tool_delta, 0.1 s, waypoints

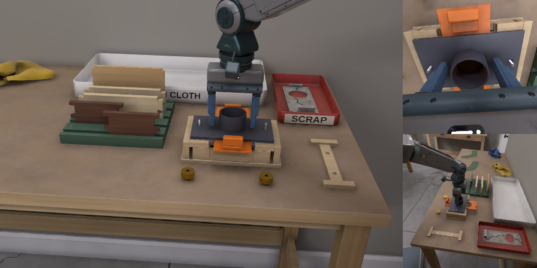R 75 420 855, 0 100 1, -100 0 6, 76. Camera 496, 1 47 88, 100 -2 0

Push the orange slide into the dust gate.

R507500462499500499500
